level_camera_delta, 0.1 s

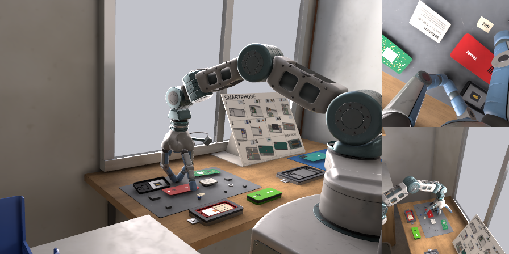R -25 387 1031, 0 100 0, -89 0 -46, 0, tips 0 -7 157, 114 0 145, 0 8 157, -115 0 145. Camera 1162, 1 21 98, 100 -5 0

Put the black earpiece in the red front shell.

R501493497500502500500t500506497i493500505m500490495r507500505
